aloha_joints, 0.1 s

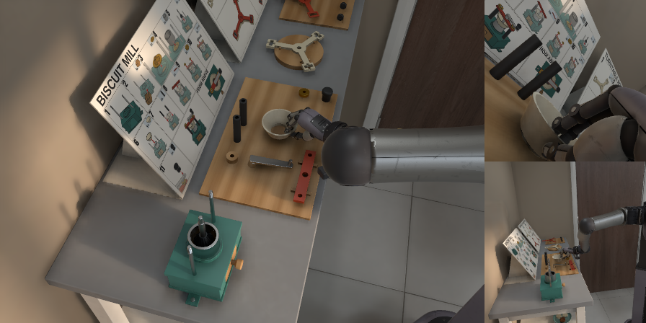R joints 89 32 -41 112 21 69 50, 176 -610 39, 13 -57 -81, 17 -79 59, 1, tips 13 31 104, 20 44 106, 5 45 105, -8 34 51. Torso joints 848. Base. Camera 668 -31 893, -32 -52 -79, -85 53 -1
[1.545, 0.550, -0.716, 1.963, 0.359, 1.208, 0.874, 0.01, 0.013, 0.031, 0.104, 0.020, 0.044, 0.106, 0.005, 0.045, 0.105, -0.008, 0.034, 0.051, 0.848, 0.000, 0.000, 0.000]

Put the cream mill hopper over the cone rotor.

[1.569, 0.527, -0.729, 1.998, 0.375, 1.222, 0.870, 0.00, 0.014, 0.040, 0.101, 0.019, 0.038, 0.104, 0.005, 0.040, 0.103, -0.008, 0.034, 0.051, 0.848, 0.000, 0.000, 0.000]
